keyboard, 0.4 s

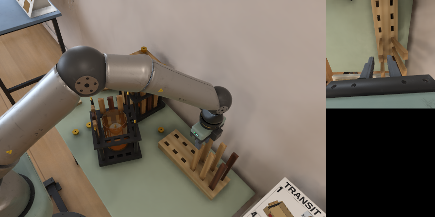R 181 730 441, 0 100 0, 75 0 66, 30. Base. Camera 985, 5 78 62, 100 -6 0

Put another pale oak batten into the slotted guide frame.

> d1 f37 w1
